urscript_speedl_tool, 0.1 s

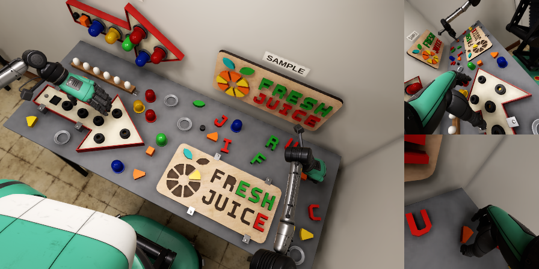R 441 918 273, 0 100 1, 100 0 -8, 43, tips 15 7 125, 15 87 126, 7 44 74, -10 40 66, -21 39 60. L -332 813 454, 1 100 1, -96 1 27, 96, tips 15 12 123, 21 -106 124, 4 -106 125, -13 -107 122, -28 -104 102. Base. Camera 960, 6 91 41, 100 -7 0

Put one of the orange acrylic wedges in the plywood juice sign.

speedl(in_tool([-0.010, -0.004, 0.050, -0.05, -0.02, 0.07]), a=5) # right
rq_move(156) # right
set_thumb([0.000, 0.000, 0.000]) # right
set_index([0.000, 0.000, 0.000]) # right
set_middle([0.000, 0.000, 0.000]) # right
set_ring([0.000, 0.000, 0.000]) # right
set_little([0.000, 0.000, 0.000]) # right
speedl(in_tool([0.000, 0.000, 0.000, 0.00, 0.00, 0.00]), a=5) # left
rq_move(0) # left
set_thumb([0.000, 0.000, 0.000]) # left
set_index([0.000, 0.000, 0.000]) # left
set_middle([0.000, 0.000, 0.000]) # left
set_ring([0.000, 0.000, 0.000]) # left
set_little([0.000, 0.000, 0.000]) # left
set_base([0.000, 0.000, 0.00])
